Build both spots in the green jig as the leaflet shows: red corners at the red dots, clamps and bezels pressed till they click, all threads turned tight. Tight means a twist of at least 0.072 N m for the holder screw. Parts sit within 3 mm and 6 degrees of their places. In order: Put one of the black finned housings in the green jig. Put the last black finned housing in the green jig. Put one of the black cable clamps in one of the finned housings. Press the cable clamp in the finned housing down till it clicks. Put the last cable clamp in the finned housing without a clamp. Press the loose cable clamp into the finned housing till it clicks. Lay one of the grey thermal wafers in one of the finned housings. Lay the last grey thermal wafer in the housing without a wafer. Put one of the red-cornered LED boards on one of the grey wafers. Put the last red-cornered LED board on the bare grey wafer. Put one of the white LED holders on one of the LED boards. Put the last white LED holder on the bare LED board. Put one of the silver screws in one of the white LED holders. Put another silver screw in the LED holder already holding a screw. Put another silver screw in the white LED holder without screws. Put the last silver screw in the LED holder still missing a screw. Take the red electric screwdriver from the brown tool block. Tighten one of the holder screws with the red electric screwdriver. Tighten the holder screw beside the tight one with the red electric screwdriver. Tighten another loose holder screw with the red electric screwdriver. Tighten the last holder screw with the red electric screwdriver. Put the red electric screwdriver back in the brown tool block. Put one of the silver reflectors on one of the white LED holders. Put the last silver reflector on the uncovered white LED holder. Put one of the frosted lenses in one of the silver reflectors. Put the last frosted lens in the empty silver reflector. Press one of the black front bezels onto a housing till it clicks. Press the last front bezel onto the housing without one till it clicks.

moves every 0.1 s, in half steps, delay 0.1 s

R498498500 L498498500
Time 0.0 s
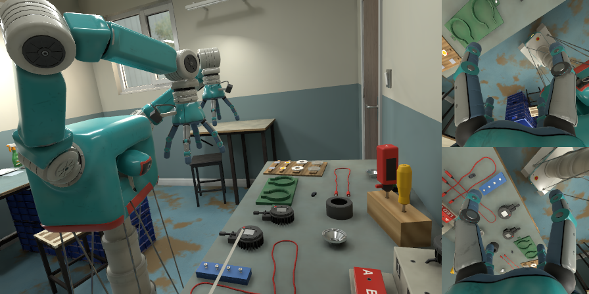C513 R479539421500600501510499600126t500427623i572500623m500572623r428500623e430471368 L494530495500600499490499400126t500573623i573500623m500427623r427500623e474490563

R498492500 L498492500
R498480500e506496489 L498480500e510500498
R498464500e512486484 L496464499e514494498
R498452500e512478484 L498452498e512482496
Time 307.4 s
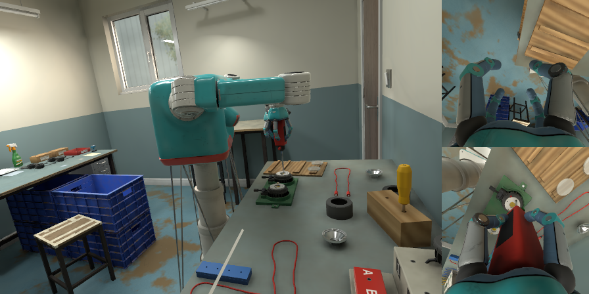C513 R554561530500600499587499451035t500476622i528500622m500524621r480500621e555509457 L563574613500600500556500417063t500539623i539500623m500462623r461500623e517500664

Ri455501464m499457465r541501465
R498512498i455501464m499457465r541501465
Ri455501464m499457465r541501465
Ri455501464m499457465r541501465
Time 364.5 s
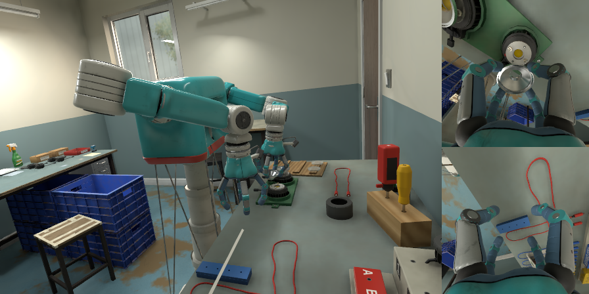C513 R507574411500600500506500400071t500458623i542500623m500542623r458500623e445494383 L537584489485598508585517450056t500534623i535500623m500465623r465500623e557533556

R500498500 L527524506
L516524505
L505522503
L502518499
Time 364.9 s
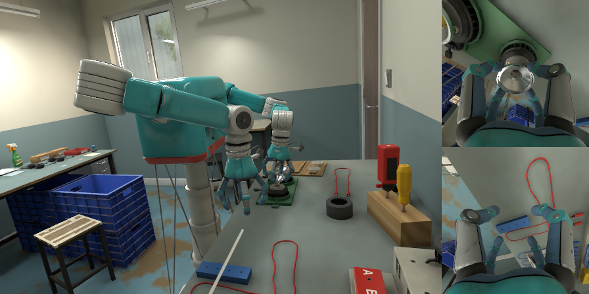C513 R507574411500600500506500400071t500458623i542500623m500542623r458500623e445494383 L542590490485598510585518450056t500534623i535500623m500465623r465500623e557535557

L501510498
L504502499
hold
hold
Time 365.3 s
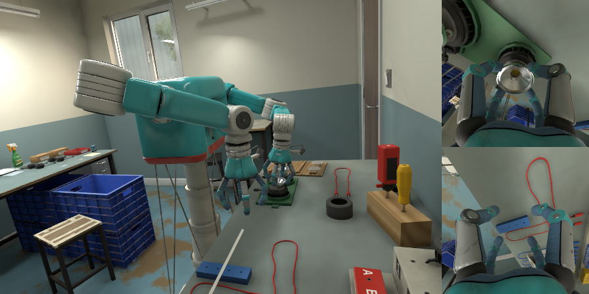C513 R507574411500600500506500400071t500458623i542500623m500542623r458500623e445494383 L543592489485598510585518450056t500534623i534500623m500465623r465500623e556535557

hold
Lt500496499i493500498m500507498r507500498
Lt500499500i498500500m500502500r502500500
Lt500501500i501500500m500499500r499500500
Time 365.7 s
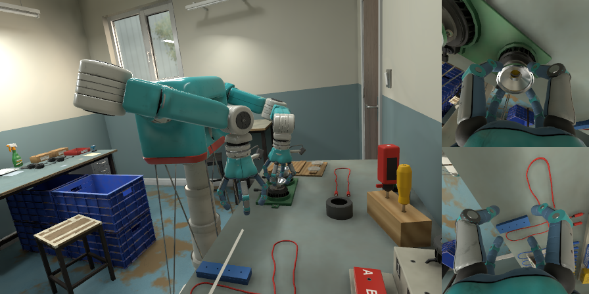C513 R507574411500600500506500400071t500458623i542500623m500542623r458500623e445494383 L543592489485598509585518450056t500535623i535500623m500465623r465500623e556535557

Lt500502500i502500500m500498500r498500500
Lt500503500i503500500m500497500r497500500
Lt500504500i504500500m500496500r496500500
Lt500505500i505500500m500495500r495500500
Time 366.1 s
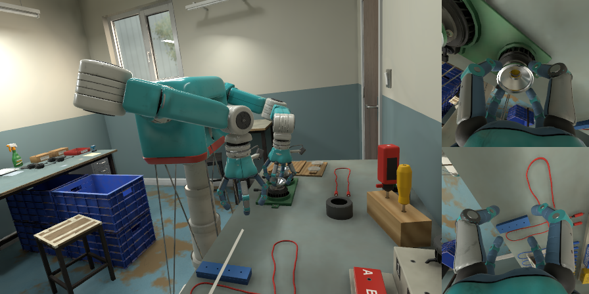C513 R507574411500600500506500400071t500458623i542500623m500542623r458500623e445494383 L543592489485598509585518450061t500537623i537500623m500463623r463500623e556535557

hold
Li503500500r497500500
hold
hold
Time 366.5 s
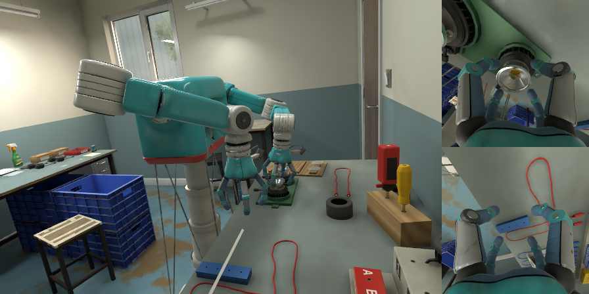C513 R507574411500600500506500400071t500458623i542500623m500542623r458500623e445494383 L543592489485598509585518450069t500541623i541500623m500459623r459500623e556535557

hold
L500482500
L501466504
L515460521499494498500
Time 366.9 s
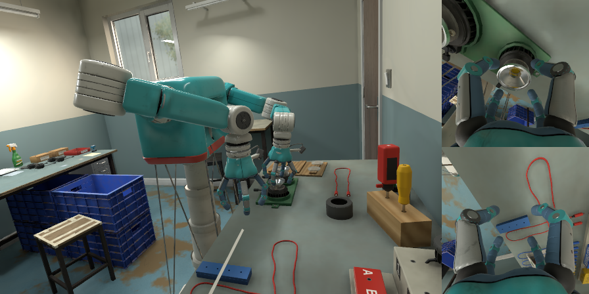C513 R507574411500600500506500400071t500458623i542500623m500542623r458500623e445494383 L543588490485598509585518450070t500542623i542500623m500458623r458500623e557534557

L531464541499488498500
L550474568499480496500
L567484588496474495500
L574492599496472495500e528508611
